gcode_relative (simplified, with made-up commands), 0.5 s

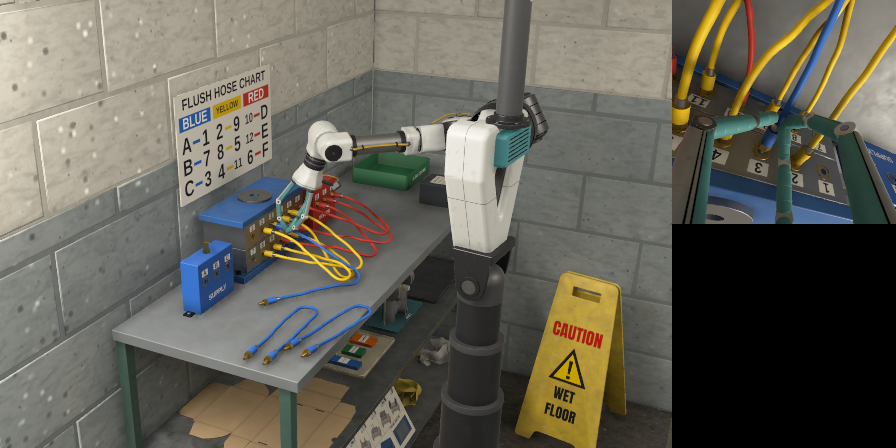R 679 -215 118, 32 16 -93, -11 98 13, 1, tips 0 -14 199, 1 2 199, -4 3 195. Base. Camera -619 1538 1027, 50 -78 -38, -84 -55 1

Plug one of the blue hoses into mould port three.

G91 G1 X2.6 Y0.1 Z2.5 A-0.5 B1.6 C-0.6 S61.0
